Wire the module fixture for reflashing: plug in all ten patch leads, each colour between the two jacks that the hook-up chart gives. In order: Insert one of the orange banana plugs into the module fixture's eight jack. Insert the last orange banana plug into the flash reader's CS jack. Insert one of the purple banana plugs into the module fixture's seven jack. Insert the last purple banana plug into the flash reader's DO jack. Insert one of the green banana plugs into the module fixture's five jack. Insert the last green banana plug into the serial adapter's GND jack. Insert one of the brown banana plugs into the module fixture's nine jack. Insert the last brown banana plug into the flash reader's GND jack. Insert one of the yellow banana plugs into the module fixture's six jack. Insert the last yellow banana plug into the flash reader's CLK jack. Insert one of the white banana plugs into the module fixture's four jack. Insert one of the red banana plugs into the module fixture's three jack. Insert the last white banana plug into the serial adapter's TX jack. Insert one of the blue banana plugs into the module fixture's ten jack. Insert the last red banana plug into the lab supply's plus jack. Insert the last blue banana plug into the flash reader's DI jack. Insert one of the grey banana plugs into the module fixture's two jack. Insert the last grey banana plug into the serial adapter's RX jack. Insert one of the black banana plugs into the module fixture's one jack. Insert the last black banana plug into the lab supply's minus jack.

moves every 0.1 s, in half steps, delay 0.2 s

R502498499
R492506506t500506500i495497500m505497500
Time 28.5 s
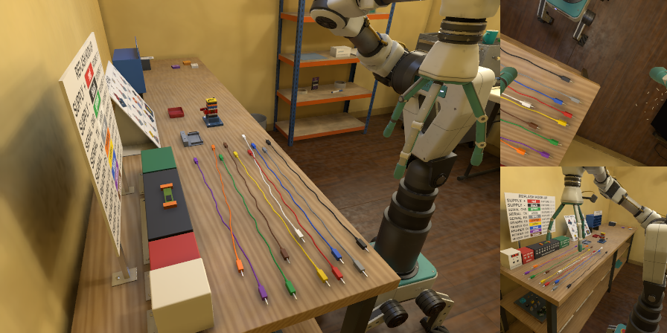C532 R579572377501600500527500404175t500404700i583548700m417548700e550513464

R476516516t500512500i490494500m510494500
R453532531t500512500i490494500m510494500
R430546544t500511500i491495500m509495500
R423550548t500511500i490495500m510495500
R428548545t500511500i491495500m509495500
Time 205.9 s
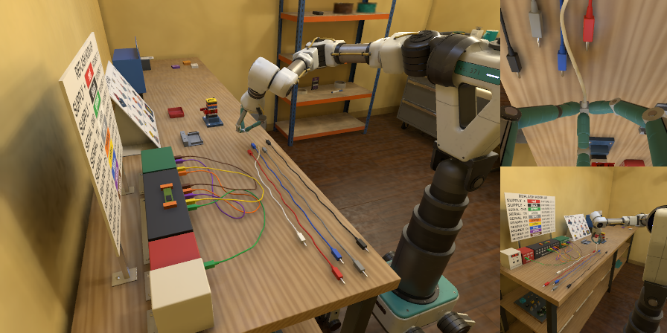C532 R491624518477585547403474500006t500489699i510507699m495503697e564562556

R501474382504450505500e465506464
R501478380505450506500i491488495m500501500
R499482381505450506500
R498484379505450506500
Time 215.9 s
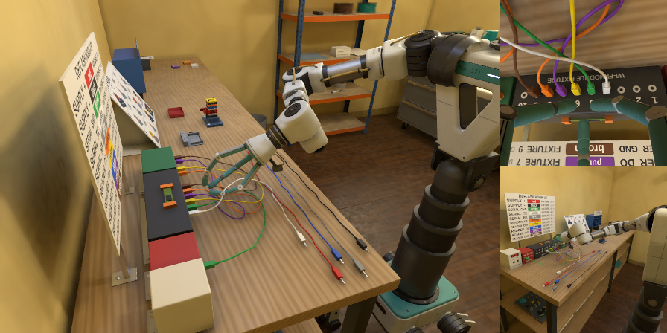C532 R471619417421560486485459410020t500483700i514508700m486508700e541579516

R526482569501548488500t500501500
R526486569500548487500
R525486570498548487500
R525490570498550487500e497500495
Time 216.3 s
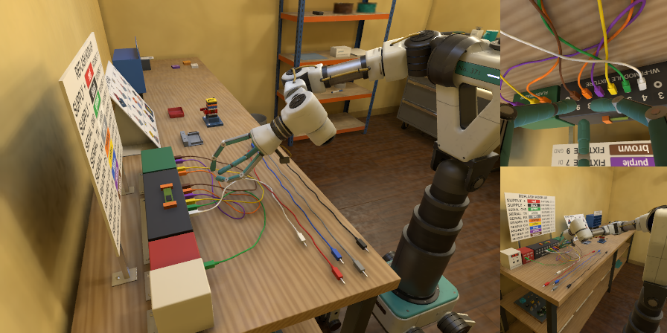C532 R475616429424565507459461417019t500483700i514508700m486508700e540579513

R523492571497550488500e497494499
R523494571497550488500e489458510
R522496574495548489500e484422523
R520496575495548489500e484400532
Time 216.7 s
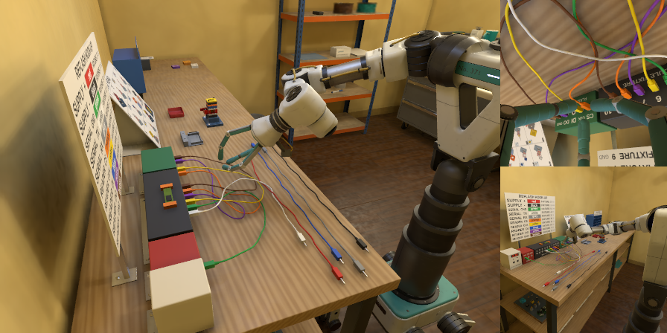C532 R480615442433570525436464432019t500484700i514508700m486508700e539579512

R521498576495548489500e490408531
R521500576493550490500e498424532
R520502575491550491500e503440534
R520504575491550491500e507456534
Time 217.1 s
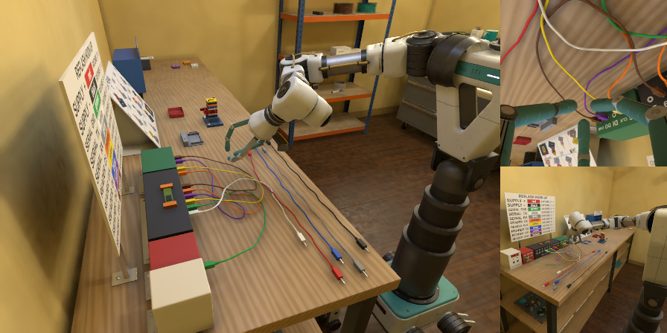C532 R483615455446574540419466453019t500484700i514508700m486508700e537566516

R520506575491548491500e512462539
R518508575489548492500e514462540
R519510577489548492500e516454543
R519512577488548494500e519450544
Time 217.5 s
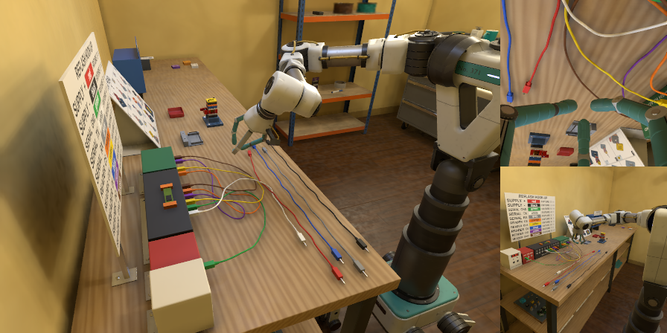C532 R487616468462579549408469478019t500484700i514508700m486508700e538558521

R519516577488548494500e521448543
R519520577488548494500e524452546
R520526579489548496500e528468549
R523542585489540496500e534490557
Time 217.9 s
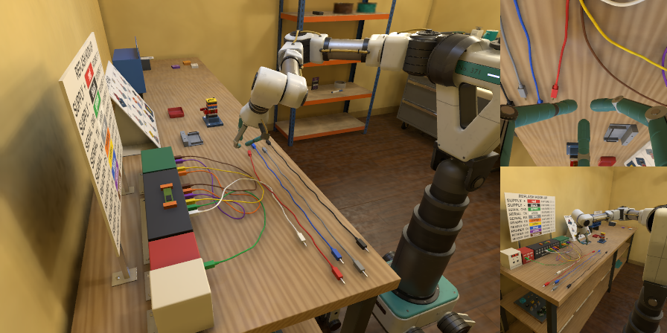C532 R491619481478583552404472505019t500484700i514508700m486508700e540550528

R523556586492532497500
R520562570495520498500
R515556546
R510538522
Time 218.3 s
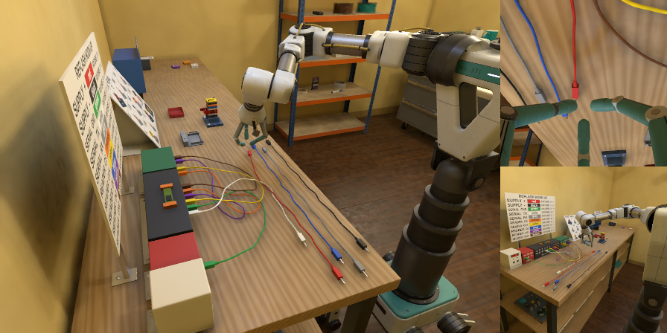C532 R495626494492586550408475529019t500484700i514508700m486508700e545547536

hold
hold
R502500499
hold
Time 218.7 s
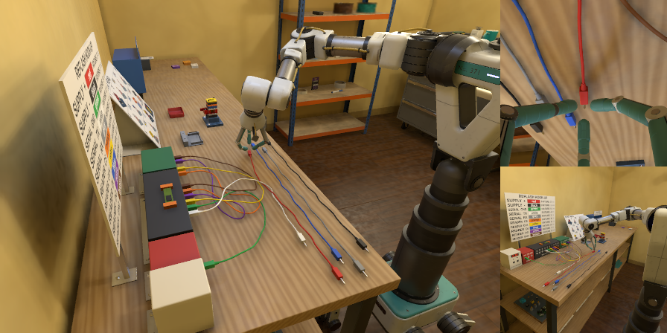C532 R497633500495587550409476533019t500484700i514508700m486508700e548549540

hold
R502506499501498502500
R504516498501496502500
R504524498
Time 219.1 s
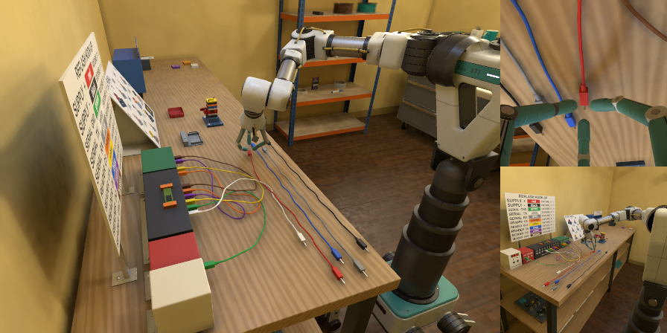C532 R497634500495587550409475533019t500484700i514508700m486508700e548550540

R501524497
R501522497498498501500
R502518499
R504512498
